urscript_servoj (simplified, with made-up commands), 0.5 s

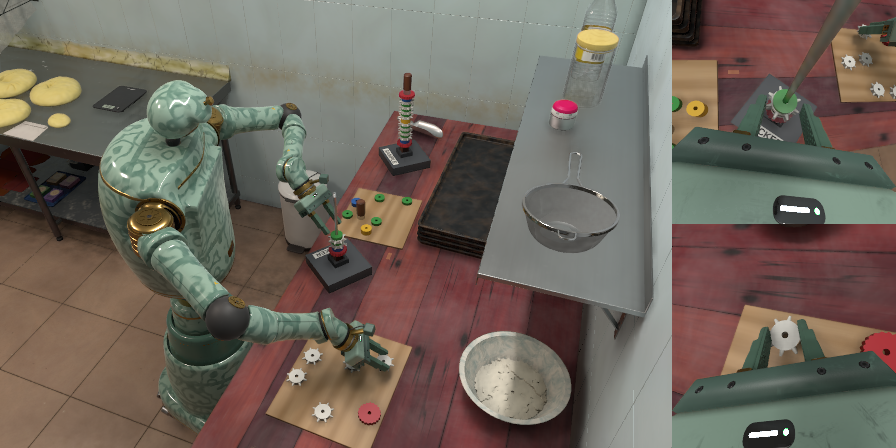R joints 90 48 -124 88 29 -34 -80, 616 -313 857, 71 6 -70, 9 -100 0, 37. L joints 73 46 -88 132 52 -76 -97, 451 81 973, 59 -38 -71, -54 -84 1, 47. Torso joints 346. Base. Camera 614 -1205 2120, -9 75 -66, 100 8 -4
right: servoj([1.5780, 0.8357, -2.1666, 1.5441, 0.5081, -0.5877, -1.3954])
right: rq_move(169)
left: servoj([1.2769, 0.8058, -1.5309, 2.3047, 0.9036, -1.3312, -1.6854])
left: rq_move(146)
set_torso([0.346])
set_base([0.000, 0.000, 0.0000])

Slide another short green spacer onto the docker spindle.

right: servoj([1.7823, 0.8834, -2.1232, 1.9092, 0.7822, -0.9171, -1.3931])
right: rq_move(178)
left: servoj([1.2345, 1.0903, -1.5452, 2.3276, 0.8361, -1.0367, -1.9219])
